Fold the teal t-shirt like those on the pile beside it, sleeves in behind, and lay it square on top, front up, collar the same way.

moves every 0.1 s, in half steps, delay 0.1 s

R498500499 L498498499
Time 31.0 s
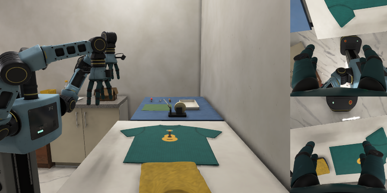C510 R452538468500600500524500597112t519434631i519566631m481566631r481434631e387502432 L452522547500600500476500403112t519566631i519434631m481434631r481566631e403504593

L498500499
hold
Re500494497 Le502496504
hold
Re499482492 Le503488510
Re500480490 Le502486511
Re501474488 Le502482514
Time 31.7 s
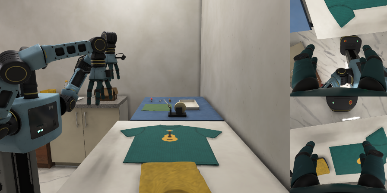C510 R452538468500600500524500597112t519434631i519566631m481566631r481434631e387501431 L452522547500600500476500403112t519566631i519434631m481434631r481566631e403503594

Re501472488 Le503482517
Re501470488 Le503480517
Re501466488 Le503478517
R497500498e501464488 Le503476517
Re501462488 L497500498e503472520
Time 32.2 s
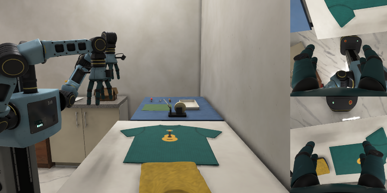C510 R452538468500600500524500597112t519434631i519566631m481566631r481434631e387495429 L452522547500600500476500403112t519566631i519434631m481434631r481566631e403499597

Re504458488 Le503470520
R497500500e505456489 Le503468520
Re505456489 Le503466520
Re505456489 Le505466518
Re507456490 Le505466518
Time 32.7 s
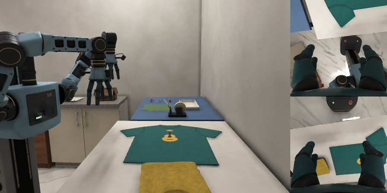C510 R452538468500600500524500597112t519434631i519566631m481566631r481434631e387486427 L452522547500600500476500403112t519566631i519434631m481434631r481566631e404493601

Re507456490 Le505466518
Re509456491 Le506466516
Re510456492 Le506466516
R497500498e509456494 Le507466515
Re511456495 Le505466513
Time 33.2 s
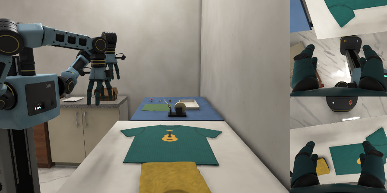C510 R452538468500600500524500597112t519434631i519566631m481566631r481434631e389476425 L452522547500600500476500403112t519566631i519434631m481434631r481566631e405485605

Re511458495 Le505464513
Re512458496 Le506464512
Re514458498 Le506464512
Re514458498 Le508464510
Re516458499 Le508464510
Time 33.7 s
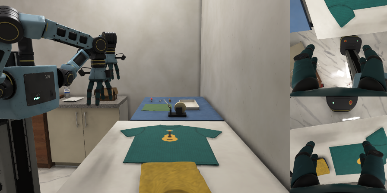C510 R452538468500600500524500597112t519434631i519566631m481566631r481434631e391467424 L452522547500600500476500403112t519566631i519434631m481434631r481566631e406478608

Re514458500 Le506462509
Re516460502 Le507462507
Re516462502 Le507462507
Re516462502 Le508462506
Re516464502 L496498499e508464506
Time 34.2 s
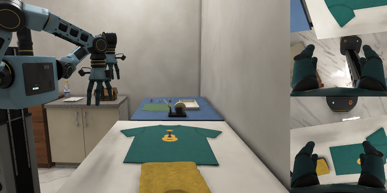C510 R452538468500600500524500597112t519434631i519566631m481566631r481434631e394458424 L452522547500600500476500403112t519566631i519434631m481434631r481566631e407470610

R497498498e515468503 Le507468505
Re513474502 Le508472503
R498496499e510478502 Le506476502
Re509482501 Le506482502
L498496499
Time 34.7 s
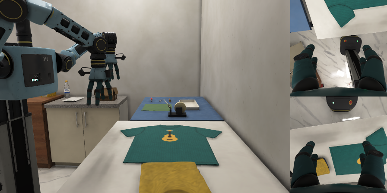C510 R452538468500600500524500597112t519434631i519566631m481566631r481434631e397451424 L452522547500600500476500403112t519566631i519434631m481434631r481566631e409463611

Re506490502 Le506490502
hold
hold
hold
hold
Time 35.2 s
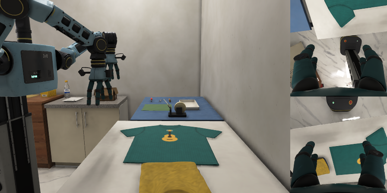C510 R452538467500600500524500597112t519434631i519566631m481566631r481434631e398449425 L452522547500600500476500403112t519566631i519434631m481434631r481566631e410462611

B501500500
B507502502
B516504505
B526507508
B535509511
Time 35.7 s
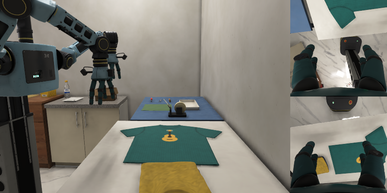C510 R456537468500600500523500597112t519434631i519566631m481566631r481434631e402449425 L455521548500600500477500403112t519566631i519434631m481434631r481566631e412462611

B543511513
B548512515
L498498499 B552514516
B553514517
B553514517
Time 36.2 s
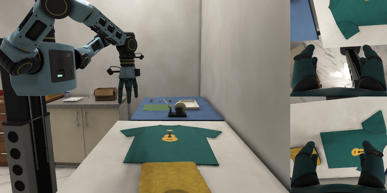C510 R484538475500600500518500598112t519434631i519566631m481566631r481434631e430449428 L479522554500600500482500402112t519566631i519434631m481434631r481566631e431462615

B551513517
B548513515
B542511513
B534509510
B525506508
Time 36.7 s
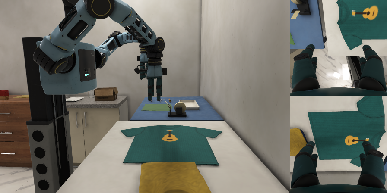C510 R511538483500600500513500599112t519434631i519566631m481566631r481434631e461449434 L501522562500600500487499401112t519566631i519434631m481434631r481566631e451462621

B516504505
R492496497
hold
hold
hold
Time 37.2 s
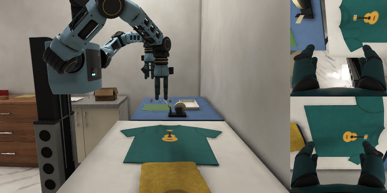C510 R518537485500600500511500599112t519434631i519566631m481566631r481434631e470449436 L507522564500600500489500401112t519566631i519434631m481434631r481566631e457462622

hold
hold
hold
hold
R497498498t500501500i500499500m500499500r500501500 L497498498t500499500i500501500m500501500r500499500
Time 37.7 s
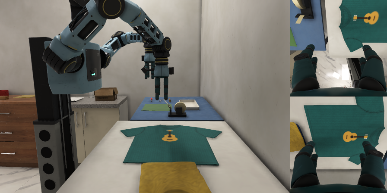C510 R518538485500600500511500599112t519434631i519566631m481566631r481434631e470449436 L508522564500600500489500401112t519566631i519434631m481434631r481566631e457462622

R501500491500496500500t500512500i500488500m500488500r500512500 L506498495500506500500t500488500i500512500m500512500r500488500
R507500483500490500500 L517500490500510500500e520498489
R514502473500482500500t500511499i500489499m500489499r500511499 L530502485500518500500t500489500i500511500m500511500r500489500e533500484
R520502465500476500500t500511499i500490499m500490499r500510499e510522468 L539504479500524500500t500489500i500511500m500511500r500489500e543504481
R524504458500470500500t500512500i500489500m500489500r500511500e516534457 L547508475500532500500t500489500i500511500m500511500r500489500e551506477
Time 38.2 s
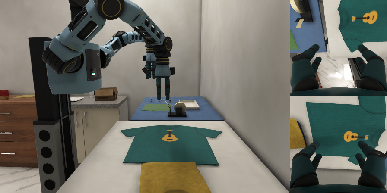C510 R520538483500600500505500600089t519448631i519553631m481553631r481447631e470450434 L511522563500600500482500402090t519553631i519446631m481446631r481554631e460461621

R527506455500466500500t500513500i500488500m500488500r500512500e516544450 L551512472501536498500t500489500i500511500m500511500r500489500e554510475
R526510452500464500500t500506500i500488500m500488500r500512500e515546452 L554516472501538498500t500489500i500511500m500511500r500489500e556514473
R527512451500464500500t500505500i500495500m500495500r500505500e512542459 L554520475500538497500t500496500i500510500m500510500r500490500e554520472
R528516454501464498500t500504500i500495500m500495500r500505500e511542464 L552524475498538499500t500496500i500504500m500504500r500496500e551524472
R527518455498464499500t500504500i500495500m500495500r500505500e511544466 L551528477498536499500t500500499i500500499m500500499r500500499e550528474
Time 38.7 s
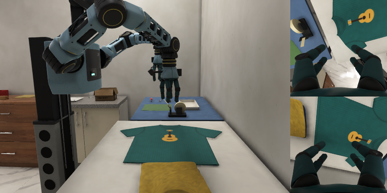C510 R526540473499600500480500598061t519461631i519539631m481539631r481461631e473458425 L523525558500600500456500410060t519538631i519462632m481462632r481538632e471463615

R524520458498464499500t500512499i500482498m500482498r500518498 L549532476498538499500t500493499i500508499m500508499r500492499e548528473
R523522457498464499500t500504500i500494500m500494500r500506500 L548536477500538497500t500498500i500502500m500502500r500497500e545524471
R522524459500462500500t500498500i500502500m500502500r500498500 L545538478500538497500t500493499i500510499m500510499r500490499
R522524459501462498500 L544540479500538497500t500502500i500499500m500499500r500501500
R520528461500464500500 L541544480500538500500
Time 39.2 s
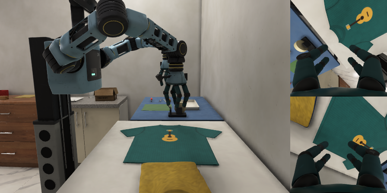C510 R532544464499600500454500589049t519467631i519532631m481532631r481468631e475465419 L533533553500600500433500425048t519532630i519468631m481468631r481532631e481468609

R522528462500464500500i500503500r500497500 L541546480500538500500
R522532462498464499500 L539548479501538498500
R521532463500464497500m500501500 L538550480500536497500
R520534465500464497500 L534552483500536497500r500501500
R517536465500464500500 L533552484498538499500
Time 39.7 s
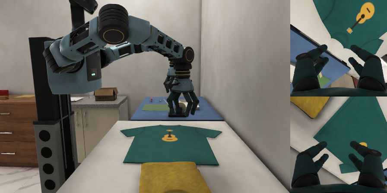C510 R536550457500600500434500575054t519465631i519535631m481535631r481465631e476471416 L542542549499600500417500445054t519536631i519465631m481465631r481535631e488473602

R517538468500464500500 L533554484498538499500
R517538468500464500500 L530554485500538500500
R516540470501464498500 L530556485501538498500e527530462
R516542470500464497500 L528558485501536498500e524530463
R514548470500464497500 L526566487500536497500e521536466
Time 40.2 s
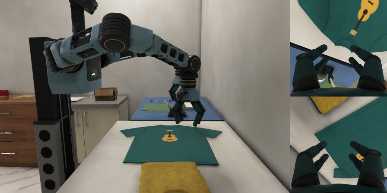C510 R541560450500600501415499552054t519465631i519535631m481535631r481465631e477478415 L550555545499600500404499472055t519536631i519465631m481465631r481535631e494479595

R512556472498464499500 L524574487498534499500e521540463
R513568475500462500500 L522584489498534499500
R513578475500464500500 L520592489500532500500
R512584476500466500500 L519594491501530498500
R509582480500470497500 L516588492500528497500
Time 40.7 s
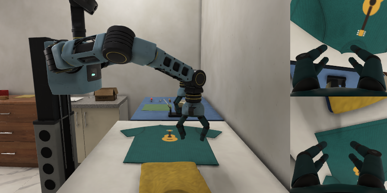C510 R544573444499600500404499527054t519465631i519535631m481535631r481465631e479487415 L555572543499600500400499497055t519536631i519465631m481465631r481535631e499488588

R506568485500474497500 L509574494500524497500
R502550490500480497500 L505556496500518497500
R499530494 L501532498
hold
hold
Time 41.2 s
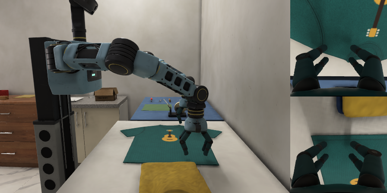C510 R546586441500600500401500512054t519465631i519535631m481535631r481465631e481496417 L558586542500600500401500511055t519536631i519465631m481465631r481535631e501498582

hold
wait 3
R496496499 L497496500
hold
hold
hold
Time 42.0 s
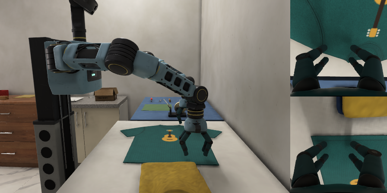C510 R546586441500600500401500512054t519465631i519535631m481535631r481465631e481496417 L558586541500600500401500511055t519536631i519465631m481465631r481535631e501498582

hold
R499506502 L497508500
R499514504 L497516500
R499522504499498502500 L497522500
R499524504 L497524500499500502500
R499524504 L497524500
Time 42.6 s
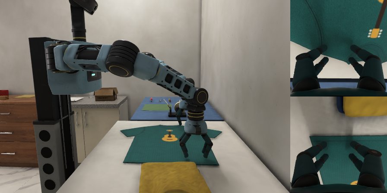C510 R546588441500600500401500512054t519465631i519535631m481535631r481465631e481497418 L558588541500600500401500511055t519536631i519465631m481465631r481535631e501500582

R500522503 L497524500
R499516502 L497516500
hold
hold
hold
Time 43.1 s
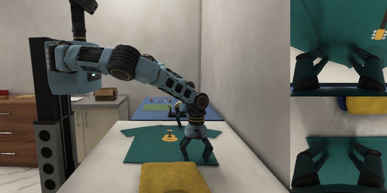C510 R546592442499600500401499511054t519465631i519535631m481535631r481465631e482500420 L558592541499600500401499511055t519536631i519465631m481465631r481535631e501503580

hold
R497500500 L497500500
R497504500 L497502500
R497506500 L497504500
R497506500 L497504500
R497506500 L497506500
R497504500 L497506500
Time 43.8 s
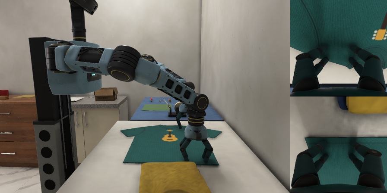C510 R546593442500600500401500511054t519465631i519535631m481535631r481465631e482501421 L557593541499600500401499511055t519536631i519465631m481465631r481535631e501503580

R497506500 L497506500
L497506500i500499500
Lm500499500
hold
hold
R497504500t500505500i500495500m500495500r500505500 Lt500495500i500505500m500505500r500495500
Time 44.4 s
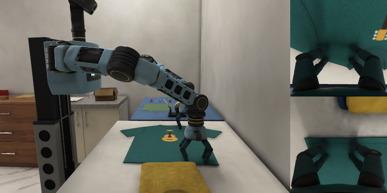C510 R546594442500600500401500511055t519465631i519535631m481535631r481464631e483502421 L557594541500600500401500511055t519536631i519465631m481465631r481535631e501504579

hold
Rt500505500 Lt500495500
R498504499t500505500i500495500m500495500r500505500 Lt500495500i500505500m500505500r500495500
Rt500505500i500495500m500495500r500505500 Lt500495500i500505500m500505500r500495500
Rt500505500i500495500 Lt500495500
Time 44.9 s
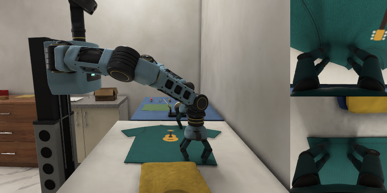C510 R546594442500600500401500511044t519471631i519531631m481531631r481469631e483502421 L557594541500600500401500511044t519530631i519469631m481469631r481530631e501504579

Rt500505500i500495500m500495500r500505500 Lt500495500i500505500m500504500r500496500
Rt500504500i500495500 Lt500495500m500504500r500496500
Rt500504500i500495500m500495500r500505500 Lt500495500i500505500m500504500r500496500
Rt500504500i500495500m500495500r500504500 Lt500496500m500504500r500496500
Rt500504500i500495500r500505500 Lt500495500i500504500m500504500r500496500
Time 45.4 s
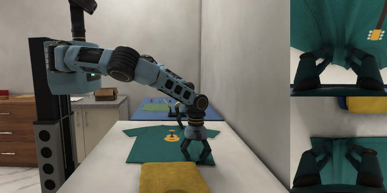C510 R546594442500600500401500511031t519477631i519525631m481525631r481475631e483502421 L557594541500600500401500511033t519524631i519475631m481474631r481525631e501504579

Rt500504500i500495500m500496500r500504500 Li500504500m500504500r500496500
Rt500504500i500496500m500496500r500504500 Lt500496500i500504500m500499500r500499500
Rt500504500i500496500m500496500r500504500 L499504502t500496500i500504500r500502500
Rt500504500i500496500m500496500r500504500 Lt500496500i500504500
Rt500504500i500496500m500496500r500504500 L499506502t500496500i500504500
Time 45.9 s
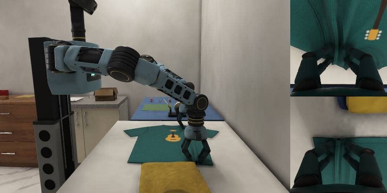C510 R546594442500600500401500511020t519483631i519519631m481520631r481480631e483502421 L557594541500600500401500511023t519518631i519480631m481476630r481522630e501504579

Rt500504500i500496500m500496500r500504500 Lt500495500i500499500
Rt500504500i500496500m500499500r500504500
Rt500504501i500496501m500502501r500504501 Lt500495501
Rt500504501i500501501r500498501 Lt500495500r500501501
Rt500504500i500502500 Lt500495500
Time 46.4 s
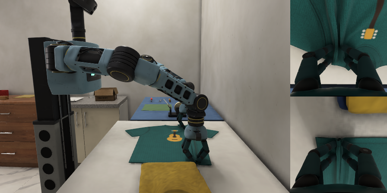C510 R546593442500600500401500511009t519489631i519515631m481517631r481486631e483502421 L557593541499600500401500511016t519513631i519480630m481475630r481523630e501504579

Rt500506500m500502500 Lt500494500
Rt500506500 L497504500
Rt500506500 Lt500495500
Rt500505498i500492498m500493498r500507498 L499506502t500494497i500509498m500509498r500491498
Rt500515491i500475489m500476490r500524489 Lt500484491i500526490m500526491r500474490
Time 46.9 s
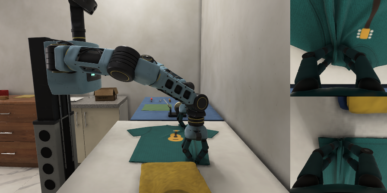C510 R547593442500600500401500511006t519495632i519518631m481518631r481484631e483501421 L557593541499600500401499511010t518506631i519480631m481475630r481522631e501504579

R496504499t500523484i500462477m500463479r500536478 Lt500477484i500538478m500539480r500462478
Rt500525481i500459472m500465476r500534475 L497502500t500476484i500537476m500534480r500467478
Rt500525482i500460473m500467477r500532476 Lt500476484i500537476r500473482
L497504500
R498504499
Lm500528482
L497506500
hold
Lr500473481
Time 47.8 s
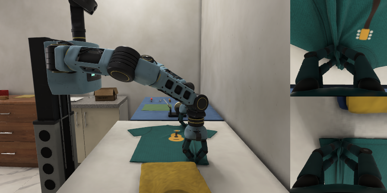C510 R546594442500600500401500511001t519497630i519514630m481510628r481492628e483502421 L558594541500600499401500511001t518503629i519485629m481490627r481507627e501504579

L497504500
hold
L497506500
hold
R498506499
L497504500
R498504499
hold
L497506500
hold
hold
L497504500
hold
hold
L497506500
hold
hold
L497504500
hold
R498506499
L497506500
R498504499
hold
L497504500
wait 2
R498496499 L497496500
R498486499501500498500 L499488502501502498500
R500474497 L500474500
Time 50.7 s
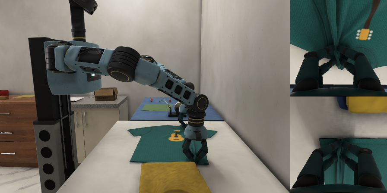C510 R546593442499600500401499511001t519497630i519514630m481510628r481492628e483502421 L558594541500600500401500511001t518503629i519485629m481490627r481507627e501504580

R500460497501500496500 L502460501
R500448500 L501448498500500497500
R501442498499502494500 L503442500501500496500
R503440500 L504440501501500496500
R504442498501500496500 L504440501501500496500e500466507
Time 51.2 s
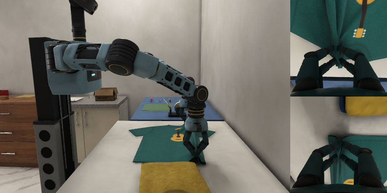C510 R547584442502600500401502512001t519497630i519514630m481510628r481492628e481496418 L559585541502600500401502512001t518502629i519485629m481490627r481507627e500499583

R504440498501500496500 L507440500499500494500
R504440498500500493500 L506440499500500493500
R504440498499500492500 L506442499499500492500
R506440499500500490500 L506440499499500492500
R506440499500500490500 L507442500499500492500t500476484
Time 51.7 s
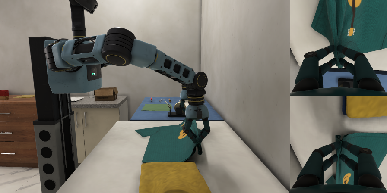C510 R549572441507600499401507512001t519497630i519514630m481510628r481492628e479488414 L560572541507600500401507512001t518502629i519485629m481490627r481507627e500492586

R507440497500500490500 L508440499500500490500
R508440499499500492500 L508440499500500490500e493468507
R508440499499500492500 L508440499499500492500
R508442499499500492500 L510440500499500492500i500538475
R508442499498500489500 L510440500499500492500
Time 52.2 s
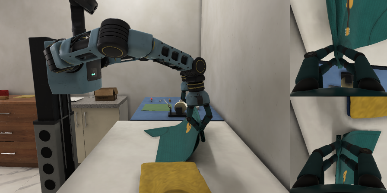C510 R551559441514599499402514512001t519497630i519514630m481510628r481492628e476482411 L563560541514599499402514512001t518502629i519485630m481490627r481507626e498485589

R510442500498500489500 L510440500500500490500
R511440498500500490500 L510442500500500490500
R511440498499500492500e495474504 L511442498498500489500
R513440499499500492500 L511442498499500492500
R513442499499500492500 L511442498499500492500
